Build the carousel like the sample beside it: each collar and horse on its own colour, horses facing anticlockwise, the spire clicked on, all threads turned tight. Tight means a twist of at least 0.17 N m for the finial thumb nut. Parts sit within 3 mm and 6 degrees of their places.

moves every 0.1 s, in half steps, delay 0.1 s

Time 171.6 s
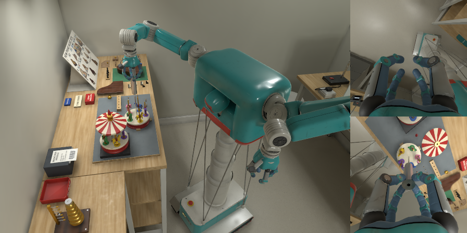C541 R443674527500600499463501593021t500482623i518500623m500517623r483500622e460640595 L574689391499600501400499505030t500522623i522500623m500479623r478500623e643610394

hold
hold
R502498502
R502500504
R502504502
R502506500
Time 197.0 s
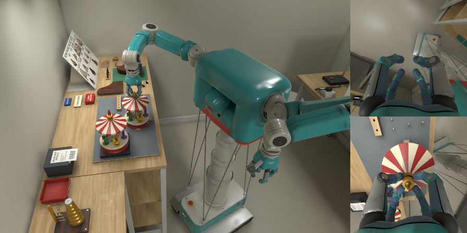C541 R443699527500600500582500443030t500478623i522500623m500522623r479500623e460645598 L574689391499600501400499505030t500522623i522500623m500479623r478500623e643610394

R502496500500390500500
R500498500500390500500
R500498500500392500500
R502498500500392500500
R502498502500390502500
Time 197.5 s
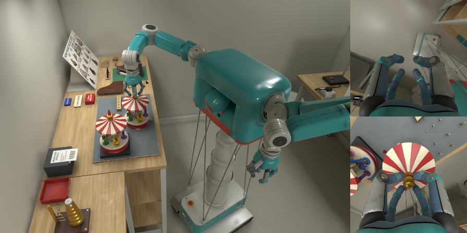C541 R443699527500600500591500540031t500478623i522500623m500522623r478500623e460647598 L574689391499600501400499505030t500522623i522500623m500479623r478500623e643610394

R502498502500390502500
R500496502500390500500e500500500
R500498500500392500500
R500498500500392500500
R502498500500392500500
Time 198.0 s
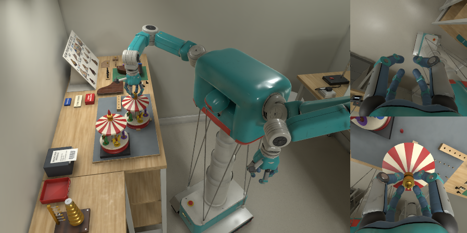C541 R443699527500600500513500599031t500478623i522500623m500522623r478500623e460647598 L574689391499600501400499505030t500522623i522500623m500479623r478500623e643610394

R500496500500390500500
R500498500500390500500e500498500
R502498500500392500500
R502496500500390500500
R502498502500390500500
